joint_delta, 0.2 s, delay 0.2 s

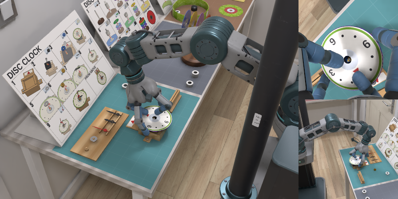R joints -42 -56 64 57 5 81 -6, 135 527 61, 6 -37 -93, -15 92 -37, 26, tips 0 -22 127, 67 0 158, 0 23 127, -67 0 158. Torso joints 583. Base. Camera -579 80 920, 62 40 -68, 54 -84 -1

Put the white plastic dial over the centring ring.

R497504512498495490503501t500500500i495500500m500500500r506500500 B500500500
